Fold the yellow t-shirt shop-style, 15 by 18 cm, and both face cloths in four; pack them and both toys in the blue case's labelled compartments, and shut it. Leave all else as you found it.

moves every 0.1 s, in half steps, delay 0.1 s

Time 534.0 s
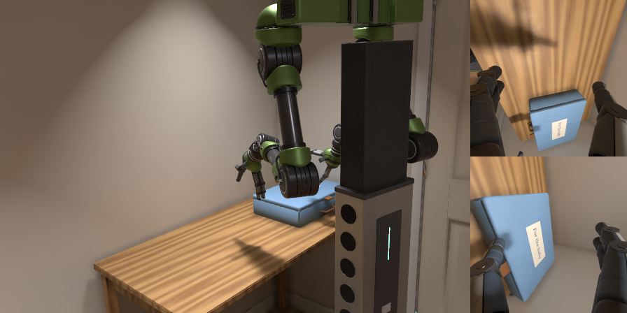C514 R575625695436550559466413537126t500425646i512574647m488574647e647583594 L503630649488596525441473576126t500575645i512426646m488426646e538590538

hold
L500500500
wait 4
L499500502
hold
hold
hold
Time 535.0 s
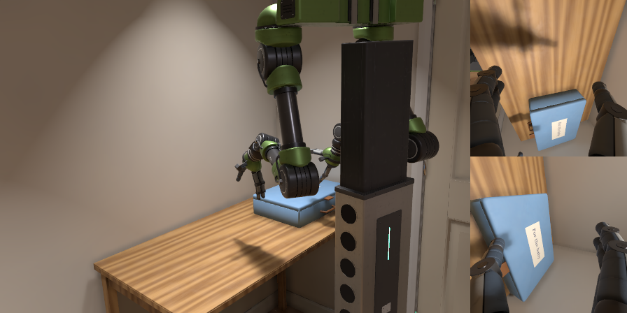C514 R574625694436550559466413537126t500425646i512574647m488574647e647583594 L503630649488596525441473576126t500575645i512426647m488426646e538590538

hold
hold
hold
hold
hold
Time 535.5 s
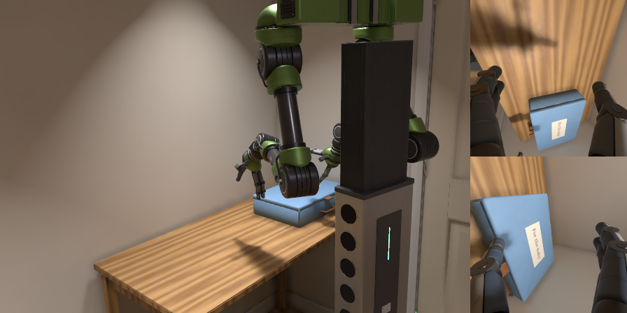C514 R574625694436550559466413537126t500425646i512574647m488574647e647583594 L503630649488596525441473576126t500575645i512426647m488426646e538590538

hold
hold
hold
hold
hold
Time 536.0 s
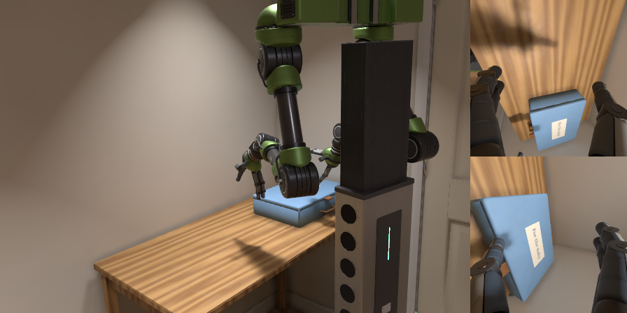C514 R574625694436550559466413537126t500425646i512574647m488574647e647583594 L503630649488596525441473576126t500575645i512426647m488426646e538590538

done
